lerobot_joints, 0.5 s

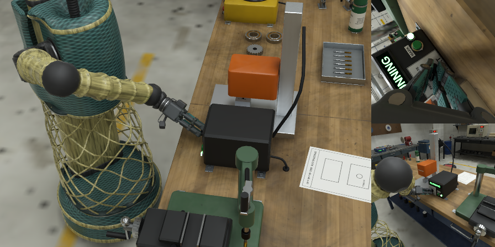R joints 119 6 56 129 -159 -74 85, 628 194 58, 84 39 -38, -54 56 -63, 11. Torso joints 556. Camera 1896 -610 1476, -63 37 -68, 55 84 -5
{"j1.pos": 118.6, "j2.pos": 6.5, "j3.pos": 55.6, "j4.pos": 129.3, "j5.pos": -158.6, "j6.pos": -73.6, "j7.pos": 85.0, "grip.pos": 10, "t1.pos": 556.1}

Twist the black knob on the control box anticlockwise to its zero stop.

{"j1.pos": 120.3, "j2.pos": 3.1, "j3.pos": 53.9, "j4.pos": 128.8, "j5.pos": -157.8, "j6.pos": -76.7, "j7.pos": 81.8, "grip.pos": 0, "t1.pos": 556.1}
